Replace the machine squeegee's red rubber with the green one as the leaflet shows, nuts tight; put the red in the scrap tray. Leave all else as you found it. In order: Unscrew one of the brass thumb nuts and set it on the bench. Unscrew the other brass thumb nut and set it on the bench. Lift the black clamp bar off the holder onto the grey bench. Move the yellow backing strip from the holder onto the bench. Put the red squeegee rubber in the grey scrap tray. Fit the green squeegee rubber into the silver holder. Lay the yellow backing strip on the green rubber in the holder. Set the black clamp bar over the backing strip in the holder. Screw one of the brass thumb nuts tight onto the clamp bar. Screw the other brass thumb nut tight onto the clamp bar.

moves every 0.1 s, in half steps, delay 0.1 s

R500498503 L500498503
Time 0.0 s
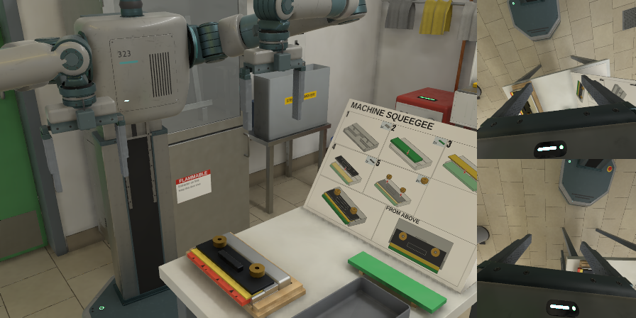C523 R418602467500600500587500550128e336547452 L517583503500600500587500550128e569520570

R500498503 L500490503
L498478504
L499458514
L497438530
L496434555
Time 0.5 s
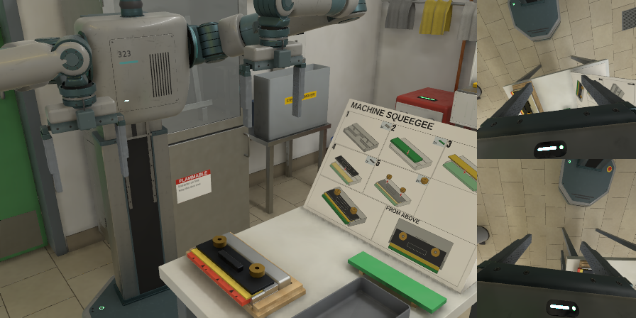C523 R418602467500600500587500550128e336547452 L517579504500600500587500550128e569518572

L495446580
L494466595e518484565
L495482593e518490565
L496492579
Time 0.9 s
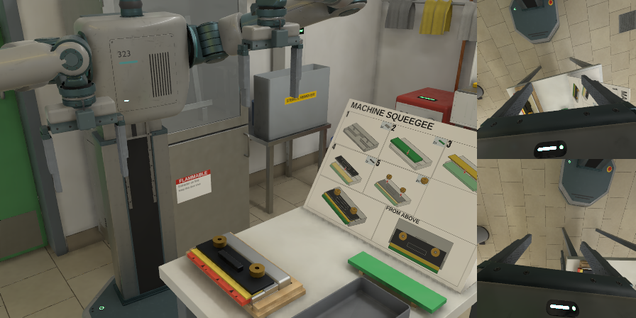C523 R418602468500600500587500550128e336547452 L517571516500600499587500550128e572514582

L497498557
L497500535
L498500518
hold
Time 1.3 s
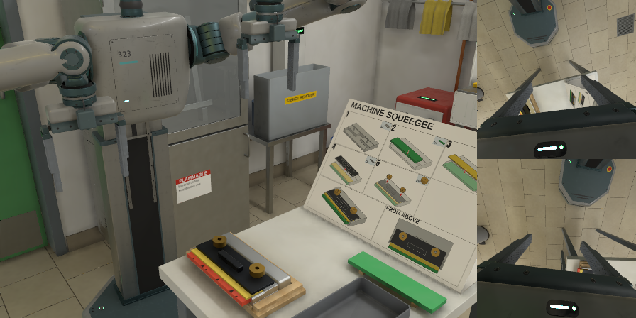C523 R419602468500600500587500550128e336547452 L516570525500600500587500550128e573514587

hold
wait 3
L498498504
hold
L498496504
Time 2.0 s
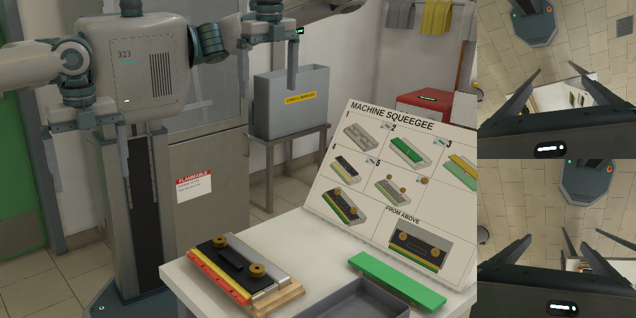C523 R419602467500600500587500550128e336547452 L516570526500600500587500550128e573514587

hold
hold
hold
B501500501
B507502508
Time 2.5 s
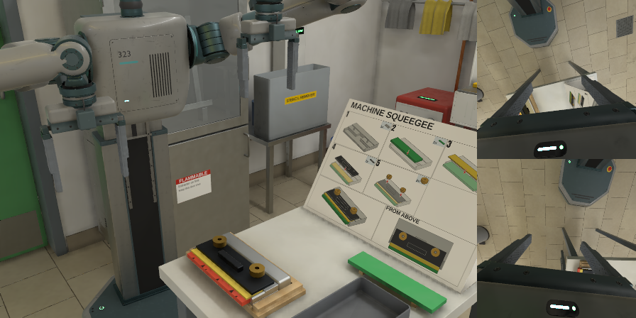C523 R419602467500600500587500550128e336547452 L516570526500600500587500550128e573514587

B517505519
B529509532
B539512542
B547514550
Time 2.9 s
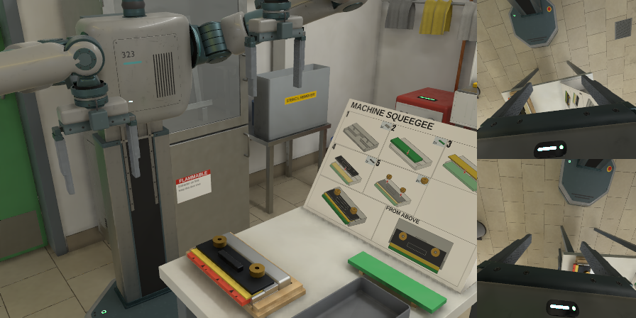C523 R433602462501600500583500555128e357547438 L526570527501600500583500556128e582515593

B550515554
B550516555
B547515552
B541513547
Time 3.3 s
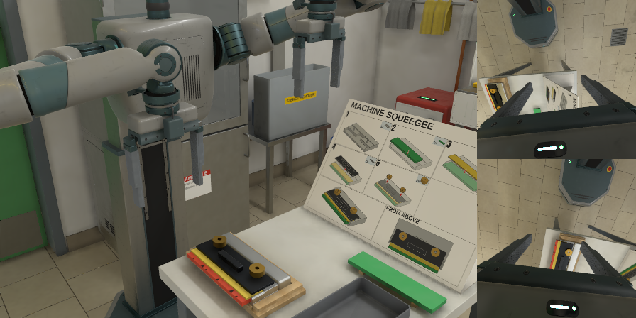C523 R471602452500600500574500568128e399547417 L553570530500600500573500568128e597514605

B533510538
B523507526
B511503512
hold
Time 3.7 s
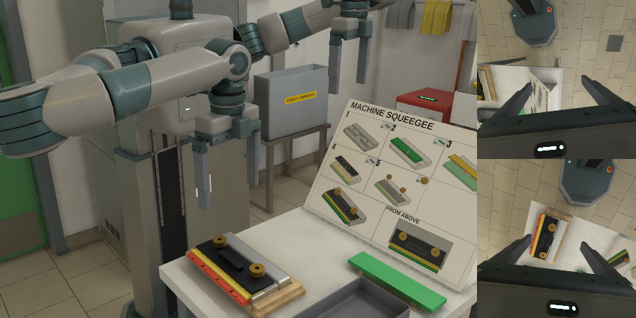C523 R495602450499600500567500575128e422546409 L570570536500600500566500575128e604514612

hold
hold
hold
hold
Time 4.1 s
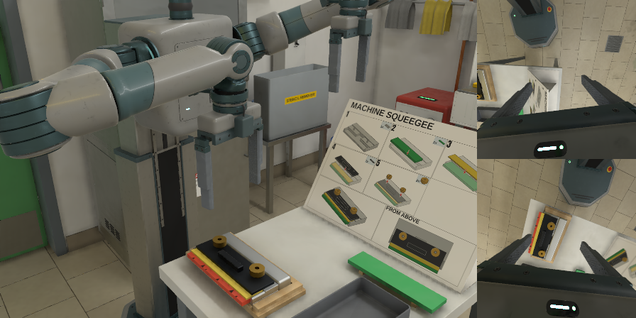C523 R494602450500600500567500575128e421547409 L568570536500600500566500575128e604514612

hold
hold
hold
hold
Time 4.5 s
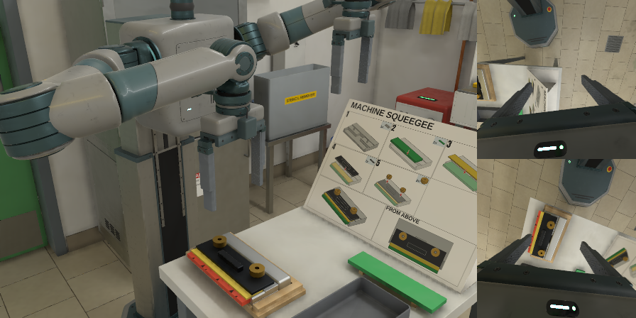C523 R495602450500600500567500575128e421547409 L569570536500600500566500575128e604514612

hold
hold
R499500501500514500500
R494500503500530500500
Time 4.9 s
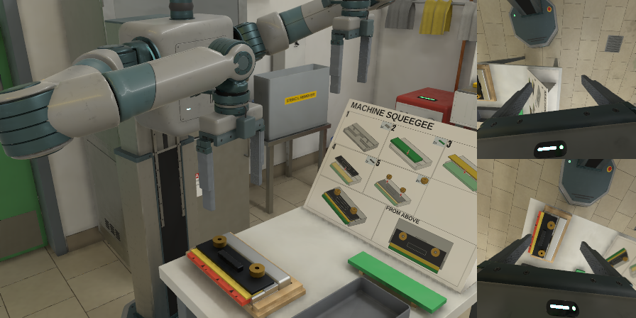C523 R495602449500600500567500574128e421547409 L569570536500600500566500575128e604514612

R490502501500556500500
R487502501500578500500
R486504502500596500500
R484506501500604500500e484496501
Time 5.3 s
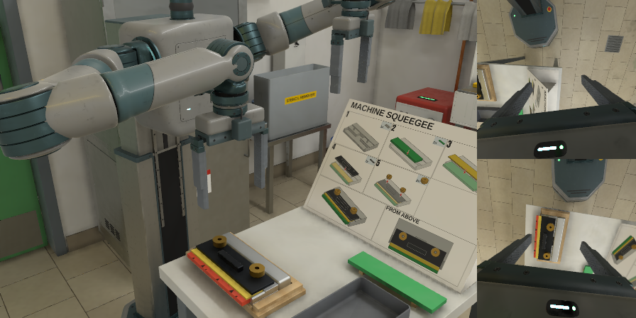C523 R493603449500600500590500543128e420547409 L569570536500600500566500575128e604514612

R484506501500606500500e486492502
R484506501500608500500
R484504501500608500500
R484504501500608500500
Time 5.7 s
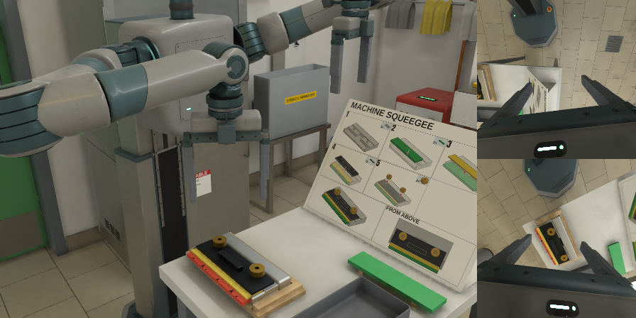C523 R491604449500600500600500490128e417546409 L569570536500600500566500575128e604515612

R484504501500606500500
R484506501500606500500e489498502
R484506501500606500500e486494502
R486506502500606500500
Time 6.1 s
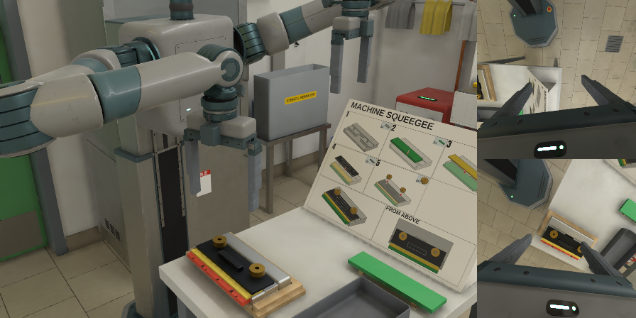C523 R489605449500600500576500435128e414546409 L569570536500600500566500575128e604514612

R486508502500606500500
R486514502500604500500
R487532501500590500500
R489548499500574500500
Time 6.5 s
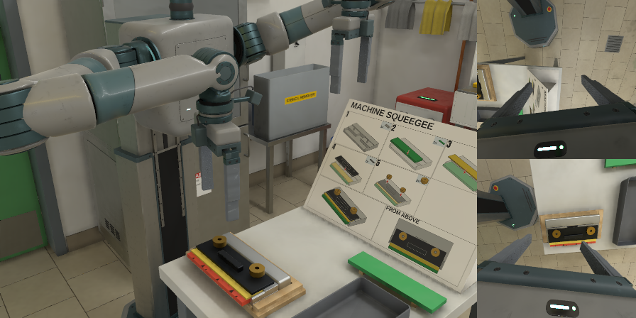C523 R486608449500600500519500402128e411546409 L569570536500600500566500575128e604514612

R493554501500548500500
R496548501500526500500
R497530503
hold
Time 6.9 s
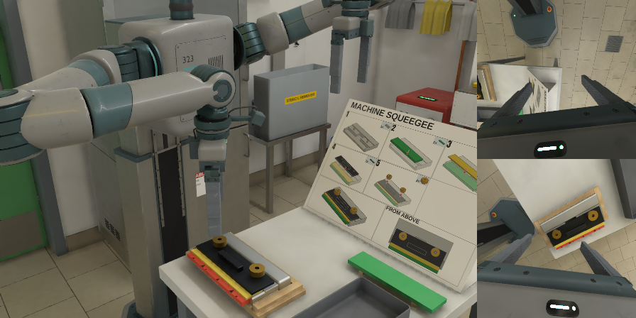C523 R485615449500600501498501400128e410551409 L569570535500600500566500575128e604514612

hold
R499500501
hold
hold
hold
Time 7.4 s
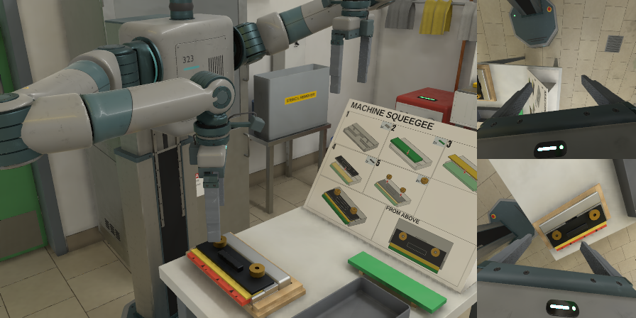C523 R485617449500600501498501400128e410551409 L569570536500600500566500575128e604514612

hold
R498496504e503490500
Re506494500
hold
hold
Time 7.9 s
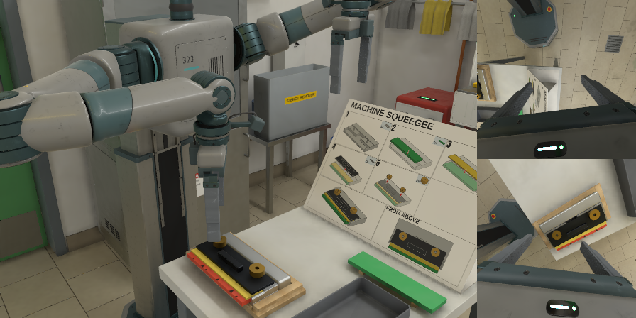C523 R485616449500600500498500400128e410550409 L569570536500600500566500575128e604514612

hold
hold
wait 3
R501504501499506499460
R501510501499512499460
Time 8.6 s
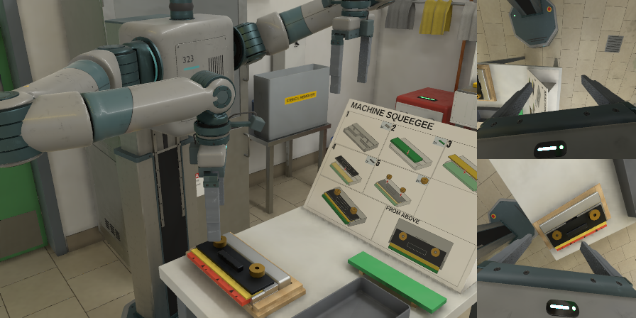C523 R485616449500600500497500400113e410550409 L569570536500600500566500575128e604514612

R504518502500518500460
R504526502500520500460
R504540502500516500465
R501550501
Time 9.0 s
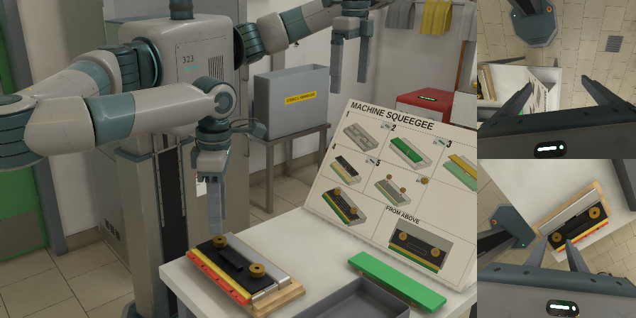C523 R486621449500600500487500401039e411552409 L569570536500600500566500575128e604514612

R500548503
R499536501
R500520500
R499508501
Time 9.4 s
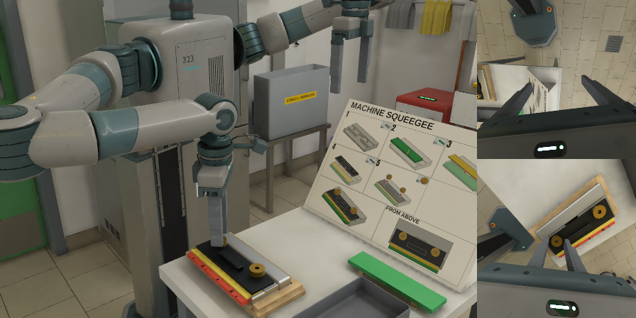C523 R486628449500600500486500401039e411556409 L569570536500600500566500575128e604514612

hold
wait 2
R500498503500500500461
hold
hold
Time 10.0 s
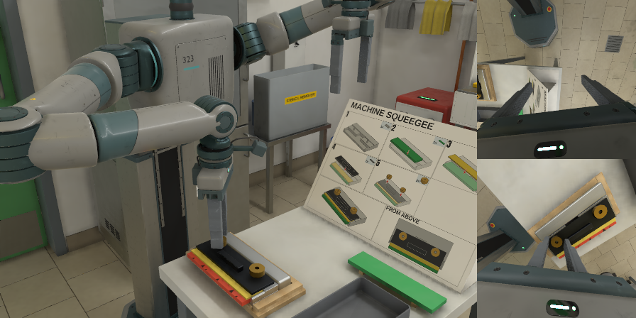C523 R486628449500600500486500401029e411556409 L569570536500600500566500575128e604514612

hold
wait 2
R499498501500456500500e506490500
R499498501500410500500
R499498501500374500500
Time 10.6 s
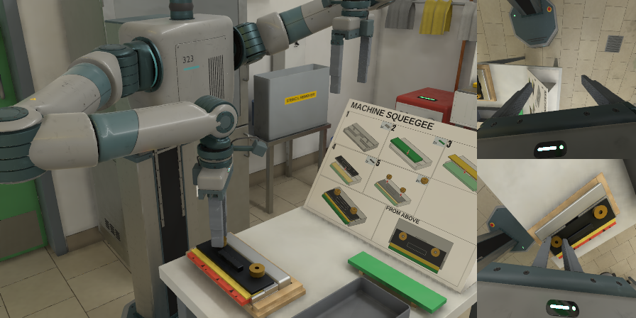C523 R486628449500600500505500400029e411555409 L569570536500600500566500575128e604514612

R500498503500364500500
R500498503500360500500e504494499
R500498503500360500500
R500498503500360500500
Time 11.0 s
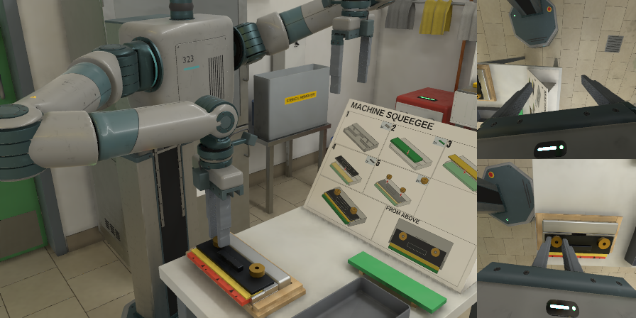C523 R486628449500600500567500426029e412555409 L569570535500600500566500575128e604514612

R500498503500360500500
R500498503500358500500e501498499
R500498503500358500500
R500498503500358500500e501494499
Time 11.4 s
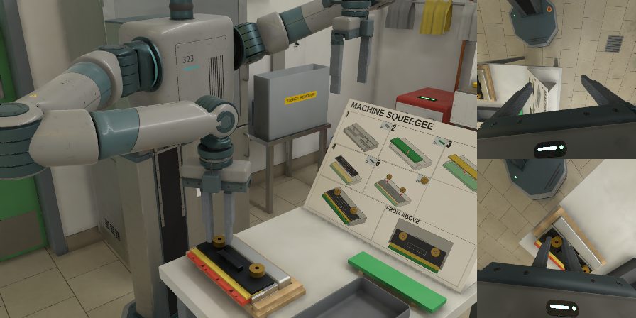C523 R486628449500600500600500497029e412554409 L569570535500600500566500575128e604514612

R498498504500360500500
R498498504500360500500
R497498503500360500500e503494500
R497498503500358500500
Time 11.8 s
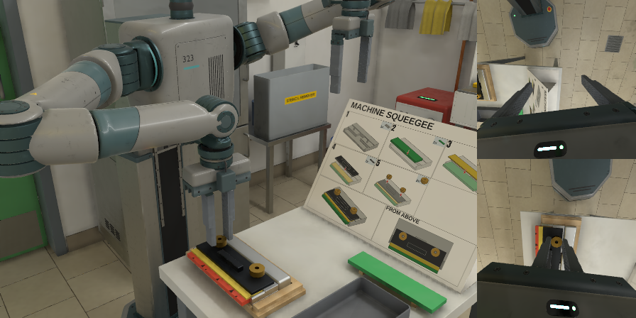C523 R486628449500600500565500576029e412554409 L569570535500600500566500575128e604514612

R497498503500358500500
R497498503500358500500e503494500
R497498503500366500500
R497498503500404500500
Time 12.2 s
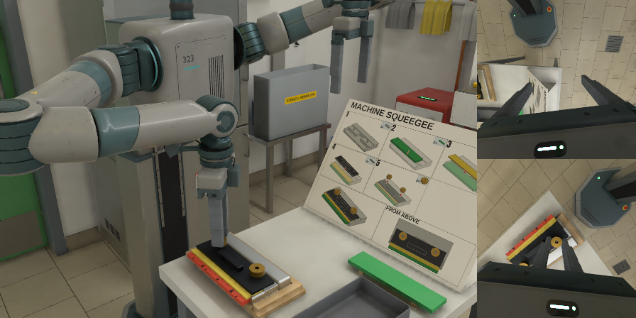C523 R487628449500600500499500600029e412553409 L569570536500600500566500575128e604514612

hold
hold
hold
R497498503500498500500
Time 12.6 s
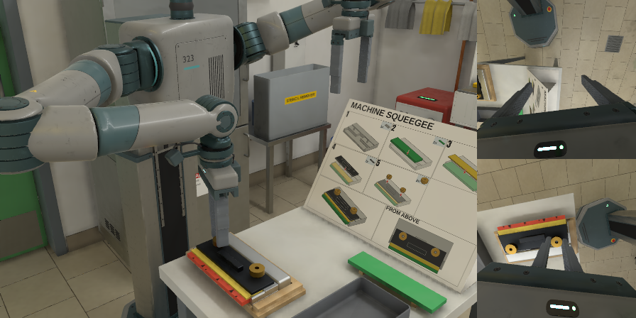C523 R487628449500600500468500595029e412553409 L569570536500600500566500575128e604514612

hold
hold
hold
R497498503500510500510
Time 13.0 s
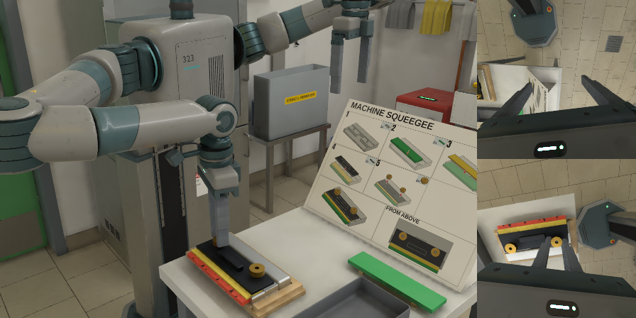C523 R487628449501600500467500594029e412553409 L569570536500600500566500575128e604514612

R497498503500524500509
R499498501500560500500
R500500500500598500500e504498499
R500500500500626500500
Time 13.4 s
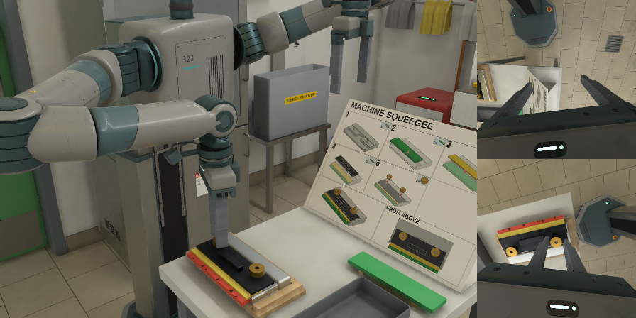C523 R486628449500600500485500599038e411553409 L569570536500600500566500575128e604514612

R499498501500638500500
R499498501500642500500
R499498501500642500500
R499498501500642500500e506504500
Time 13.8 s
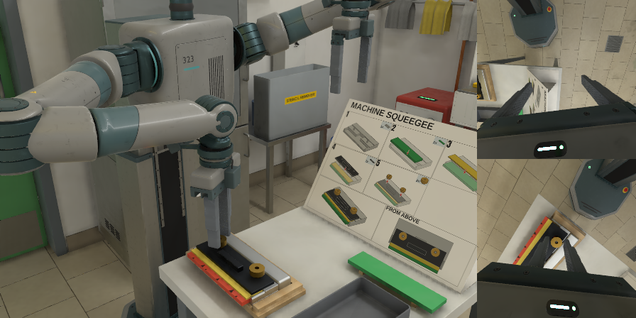C523 R486628449500600500559500581038e412554409 L569570536500600500566500575128e604515612

R499498501500642500500
R499498501500642500500
R499498501500642500500e499504499
R500498503500642500500
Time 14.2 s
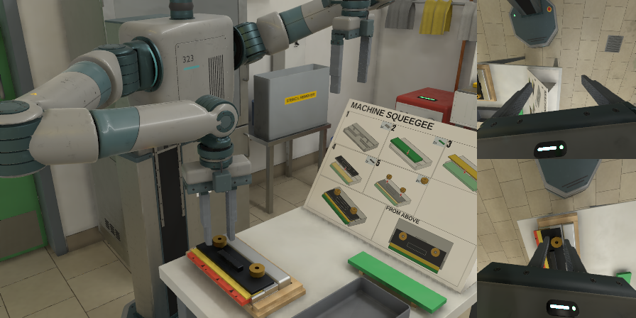C523 R486628449500600500599500513038e412554409 L569570536500600500566500575128e604514612

R500498503500642500500
R500498503500642500500e501502499
R499498501499642499500
R499498501499644499500
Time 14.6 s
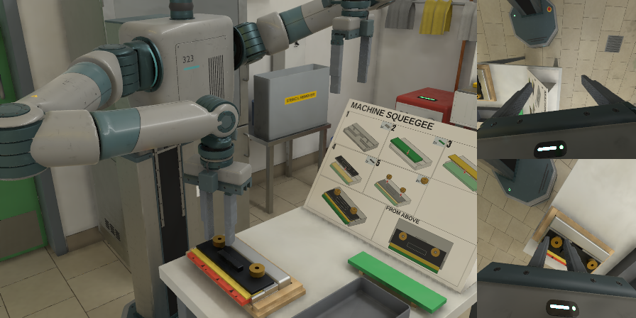C523 R486628449499600500578500437038e412555409 L569570536500600500566500575128e604514612

R499498501499642499500
R499498501500642500500e503504500
R499498501500642500500
R499500501500642500500
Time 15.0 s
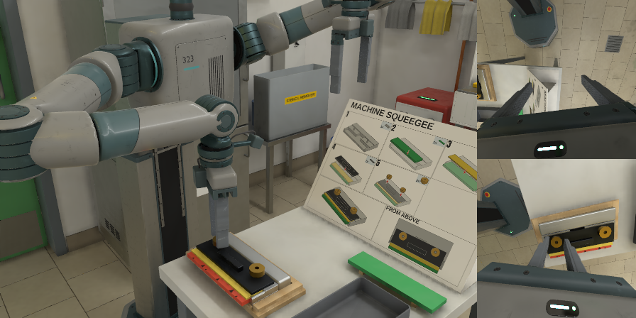C523 R486628449500600500498500400038e412556409 L569570536500600500566500575128e604515612

R500500503499642499500e499502499
R499500501499642499500
R499498501499642499500
R499498501500644500500
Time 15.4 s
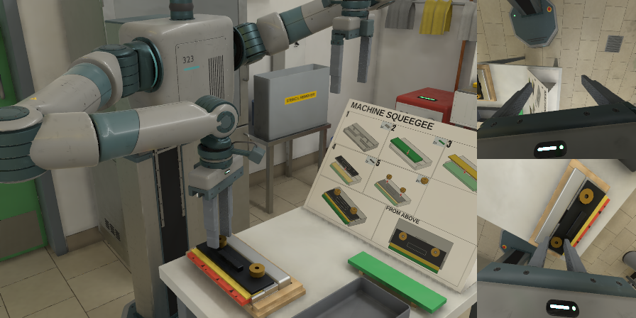C523 R486628449500600500433500426038e411556409 L569570536500600500566500575128e604514612

R500498503500644500500e501506499
R500498503500642500500
R500498503500642500500
R499498501500642500500e503502500
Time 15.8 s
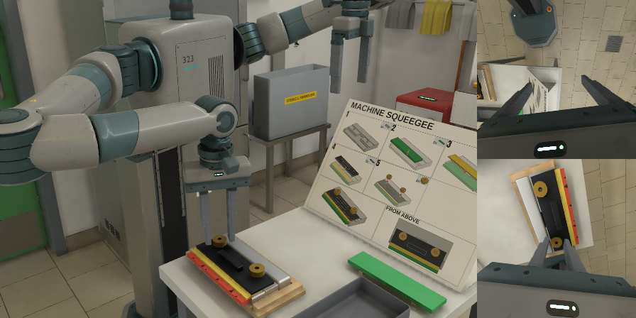C523 R486628449500600500400500498038e411558409 L569570536500600500566500575128e604514612

R499498501500636500500
R499498501500598500500
R500498503500554500462
R500498503500518500500
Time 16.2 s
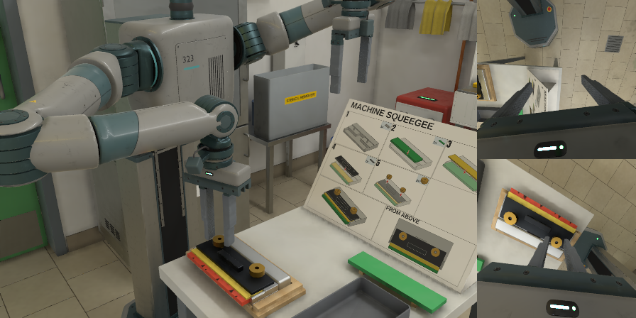C523 R486628449500600500422500562035e411558409 L569570536500600500566500575128e604514612

R499498501500494500500
R499498501500452500500
R499498501500408500500
R499498501500376500500e506494500
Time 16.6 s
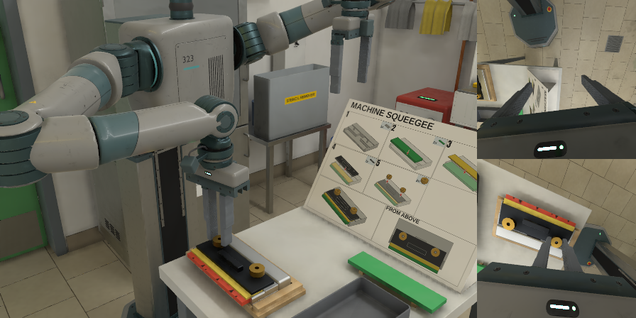C523 R486628449500600500412500548028e411558409 L569570536500600500566500575128e604514612

R499498501500362500500
R499498501500358500500
R499498501500356500500e506494500
R499498501500356500500
